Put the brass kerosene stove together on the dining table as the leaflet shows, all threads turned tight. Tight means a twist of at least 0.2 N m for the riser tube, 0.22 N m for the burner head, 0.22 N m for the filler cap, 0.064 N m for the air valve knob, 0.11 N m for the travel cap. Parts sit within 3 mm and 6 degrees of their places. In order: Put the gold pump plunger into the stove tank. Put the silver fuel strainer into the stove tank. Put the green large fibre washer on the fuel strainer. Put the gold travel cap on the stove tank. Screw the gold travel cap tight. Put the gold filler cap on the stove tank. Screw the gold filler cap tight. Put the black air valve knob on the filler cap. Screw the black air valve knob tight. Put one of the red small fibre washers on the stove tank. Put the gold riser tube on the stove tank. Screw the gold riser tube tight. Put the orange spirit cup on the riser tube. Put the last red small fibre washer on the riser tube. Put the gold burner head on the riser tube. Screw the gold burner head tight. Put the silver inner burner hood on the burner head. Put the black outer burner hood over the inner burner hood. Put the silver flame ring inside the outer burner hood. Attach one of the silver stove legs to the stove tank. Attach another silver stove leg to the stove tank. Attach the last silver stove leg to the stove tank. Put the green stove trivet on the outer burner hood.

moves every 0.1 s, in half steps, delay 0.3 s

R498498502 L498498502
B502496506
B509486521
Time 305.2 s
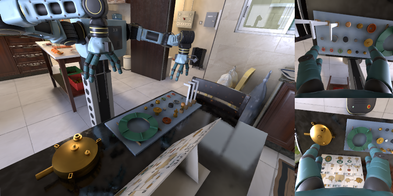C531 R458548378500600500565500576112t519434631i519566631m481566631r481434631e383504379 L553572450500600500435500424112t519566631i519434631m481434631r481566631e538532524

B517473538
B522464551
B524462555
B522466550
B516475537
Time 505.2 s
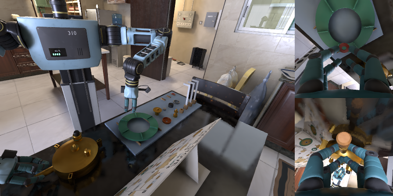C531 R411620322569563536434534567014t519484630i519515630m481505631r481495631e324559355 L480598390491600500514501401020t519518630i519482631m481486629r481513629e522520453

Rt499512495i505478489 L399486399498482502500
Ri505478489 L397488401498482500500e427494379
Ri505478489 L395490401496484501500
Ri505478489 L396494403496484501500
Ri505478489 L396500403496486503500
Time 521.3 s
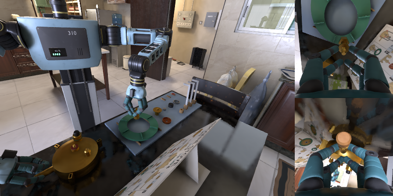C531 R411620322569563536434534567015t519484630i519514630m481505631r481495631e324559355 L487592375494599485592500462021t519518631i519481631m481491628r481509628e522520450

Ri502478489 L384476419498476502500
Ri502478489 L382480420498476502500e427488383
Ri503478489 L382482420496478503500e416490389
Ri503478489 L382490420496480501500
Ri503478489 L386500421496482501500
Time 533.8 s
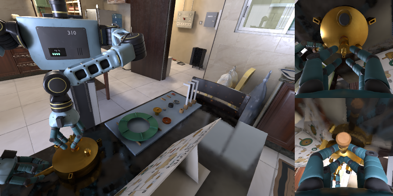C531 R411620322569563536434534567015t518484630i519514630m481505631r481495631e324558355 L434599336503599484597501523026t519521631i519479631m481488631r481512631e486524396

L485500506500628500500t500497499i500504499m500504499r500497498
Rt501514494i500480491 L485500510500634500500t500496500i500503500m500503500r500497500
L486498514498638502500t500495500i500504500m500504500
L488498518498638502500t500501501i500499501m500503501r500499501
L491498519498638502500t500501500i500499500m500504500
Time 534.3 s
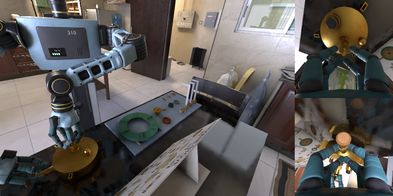C531 R411620322569563536434534567015t518484630i519514630m481505631r481495631e324558355 L432599336494599485594501466025t519520631i519479631m481487631r481505631e488525397

L493500519500638500500m500505500
L497500521500640500500t500496499i500504499m500503499r500497499
L501500522500640500500t500493498i500509498m500507497r500491496
L505498522500640500500t500490497i500514496m500512494r500487493
L509498521500638500500t500490496i500514495m500513493r500486492
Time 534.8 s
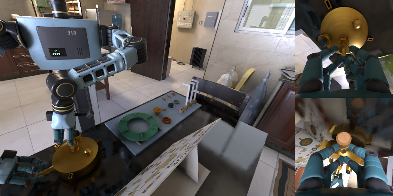C531 R411620322569563536434534567014t519484630i519515630m481505631r481495631e324558355 L429599339483599497521501402025t519520631i519479631m481491632r481505632e488528397

L513498518500638500500t500490497
L514498516500638502500r500487493
L518498512500638502500
L519498509500638500500
L521498505500640500500
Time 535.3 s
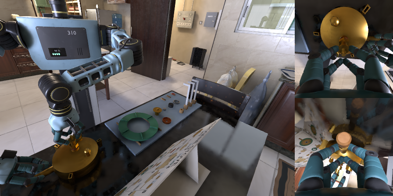C531 R411620322569563536434534567014t519484630i519515630m481505631r481495631e324558355 L430599343489599513428501431020t519518631i519481631m481492631r481503631e484529395

L520498501500640500500
L520498497500638500500
L517498494500638500500
L515498490500638500500
L512498486500638500500
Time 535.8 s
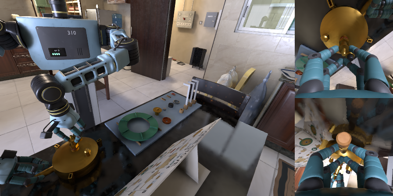C531 R411620322569563536434534567014t519484630i519515630m481505631r481495631e324558355 L434599345505599516403501525020t519518631i519481631m481492631r481503631e480528393

L510500484500638500500
L506498483500638500500
L502498484498638500500
L498498484498636500500
L496498486500618500500
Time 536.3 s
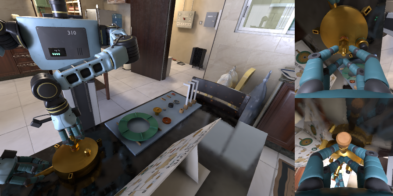C531 R411620322569563536434534567015t519484630i519515630m481505631r481495631e324558355 L437599342516599505470500595020t519518631i519481631m481492631r481503631e480526393

L495498491500594500500t499492498i500510497m500510496r500490495
L497498494500562500500t500497499i500504499m500504498r500496498
L498498498500536500500t500501500i500499500m500499500r500501500
L500498500500512500500t500503500i500497500m500497500r500503500
L500500502500494500500t500505500i500495500m500495500r500505500
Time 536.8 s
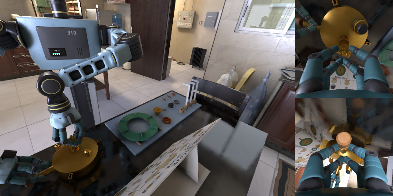C531 R411620322569563536434534567014t519484630i519515630m481505631r481495631e324558355 L437599338514599490557501582020t519518631i519481631m481492631r481503631e483524394

L503500506500470500500t500510500i500490500m500486500r500519500
Rt500513495i501479490 L505500509500446500500t500507500i500494500m500486500
L506498513500414500500t500501500i500499500
L506498517500384500500i500503500
L503498522498364500500e481506491
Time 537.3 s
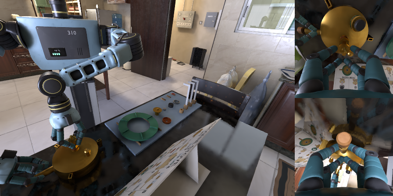C531 R411620322569563536434534567014t519484630i519515630m481505631r481495631e324558355 L437599337513599489564500577032t519524631i519476631m481486631r481510631e483524394

L499500524498356500500e485506494
L497500523500354500500
L493498521500354500500
L488500518500354500500
L486498516500354500500
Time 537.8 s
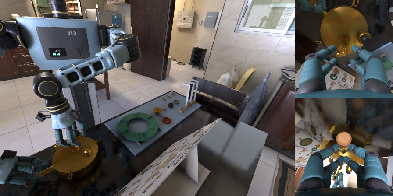C531 R411620322569563536434534567014t519484630i519515630m481505631r481495631e324559355 L437599341517599501488501599034t519525631i519475631m481475631r481524631e481525393

L484498512500354500500
Ri501479490 L483500508500354500500
Ri501479490 L480500505500352500500
Ri501479490 L482500501500352500500
Ri501479490 L483498496500352500500
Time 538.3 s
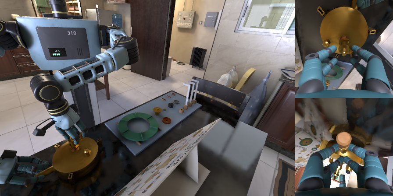C531 R411620322569563536434534567014t519484630i519515630m481505631r481495631e324559355 L435599344507599515407501537033t519525631i519476631m481475631r481524631e480528393

Ri501479490 L485498492500354500500
Ri501479490 L486498488500354500500e519496509
Ri501479490 L490498485500354502500
Ri502479490 L494498483500352502500
Ri502479490 L499498482500352502500
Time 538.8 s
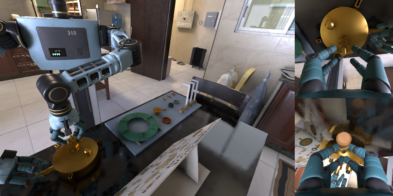C531 R411620322569563536434534567014t519484630i519515630m481505631r481495631e324559355 L430599344490599513423501436033t519525631i519476631m481475631r481524631e484530395

Ri502479490 L502498484500352500500
Ri502479490 L506498485500354500500
Ri502479490 L510500486500354500500
Ri502479490 L514500488500354502500
Ri502479490 L517500490500352502500
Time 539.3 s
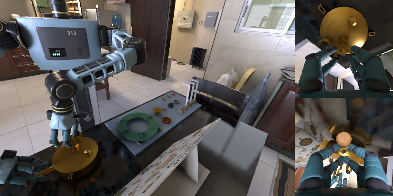C531 R411620322569563536434534567014t519484630i519515630m481505631r481495631e324559355 L429599339484599497521501402033t519525631i519476631m481475631r481524631e488528397

Ri502479490 L519498493500356500500
Ri502479490 L516498498498374500500e489486493
Ri502479490 L514498502498400500500t499494500i500505500m500505500r500495500
Ri502479490 L508498503500434500500
Ri502479490 L506498503500462500500t500494500i500505500m500505500r500495500
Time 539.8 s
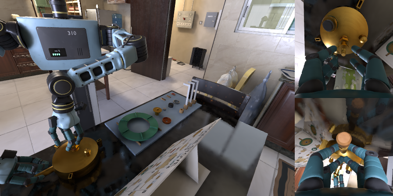C531 R411620322569563536434534567014t519484630i519515630m481505631r481495631e324559355 L432599336494599485596501471033t519525631i519476631m481475631r481524631e488526397

Ri502479490 L505498503500482500500t500494500i500505500m500505500r500495500
Ri502479490 Lt500499500i500505500m500505500r500495500
Ri502479490 Li500501500m500505500r500495500
Ri502479490 L500500502t500500499i500500499m500505500r500495500
Ri502479490 Lm500505500r500495500
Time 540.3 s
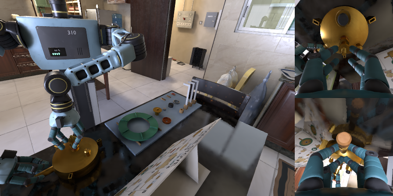C531 R411620322569563536434534567014t519484630i519515630m481505631r481495631e324558355 L434599336502599483598501519023t519519632i519480631m481481631r481519631e487524396

Ri502479490 Lm500505500r500495500
Ri502479490 Lm500505500r500495500
Ri502479490 Lm500505500r500495500
Ri502479490 L498498502500510500500m500505500r500495500
Ri502479490 L496498503500532500500m500505500r500495500
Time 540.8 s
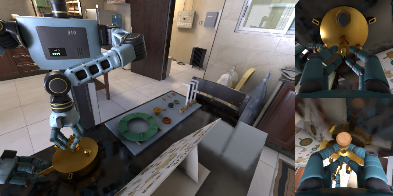C531 R411620322569563536434534567014t519484630i519515630m481505631r481495631e324558355 L434599336502599483598501520024t518520631i519479631m481488631r481512631e487524396

Ri502479490 L490498503500566500500t500497499i500504499m500503498r500497498
Ri502479490 L486500504500602500500t500493498i500509497m500507496r500493496
Ri502479490 L483500506500628500500t500490497i500514496m500512494r500488494
Ri502479490 L483500510500640500500m500511494r500489494
Ri502479490 L484498514498646500500i500513496
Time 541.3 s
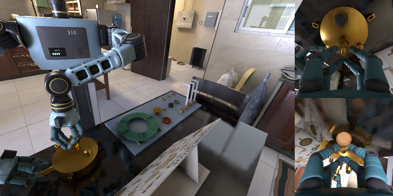C531 R411620322569563536434534567014t519484630i519515630m481505631r481495631e324558355 L433599336500599483600501504023t518520631i519480631m481493631r481507631e487525396

Ri502479490 L486498518498648502500m500511495
Ri502479490 L491498519500648502500
Ri502479490 L495498521500648502500
Ri502479490 L499500522500650500500
Ri503479490 L503500524498650500500
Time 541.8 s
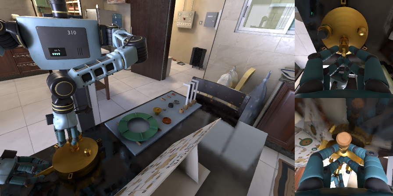C531 R411620322569563536434534567014t519484630i519515630m481505631r481495631e324558355 L430599338486599491558501418020t519518631i519481631m481494630r481505630e489527397

Ri503479490 L507500523498650500500
Ri503479490 L511498521500648500500
Ri503479490 L515498518500648500500
Ri503479490 L518498514500648500500
Ri503479490 L519500509500648500500
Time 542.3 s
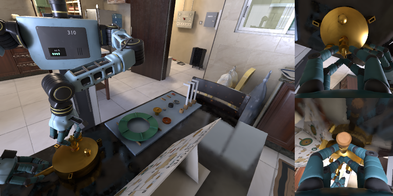C531 R411620322569563536434534567014t519484630i519515630m481505631r481495631e324558355 L429599342486599508454501411020t519518631i519481631m481494630r481506630e485529396

Ri503479490 L521500505500648500500
Ri503479490 L522498501500648500500
Ri503479490 L522498497500648500500
Ri503479490 L519498493500648500500
Ri503479490 L517500490500648500500
